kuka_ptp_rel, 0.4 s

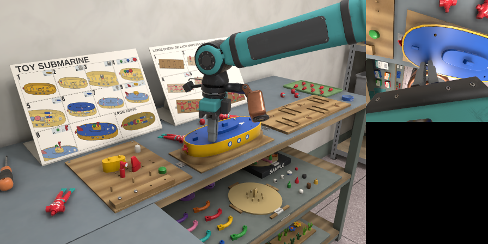R joints 1 0 109 0 71 170, 643 -9 70, 0 0 -100, 16 -99 0, 7. Base. Camera 255 755 460, 50 -78 -38, -84 -54 -1

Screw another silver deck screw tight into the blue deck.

PTP_REL {A1 -0.03, A2 -0.02, A3 0.03, A4 0.00, A5 0.02, A6 0.43}
GRIP(17.3)
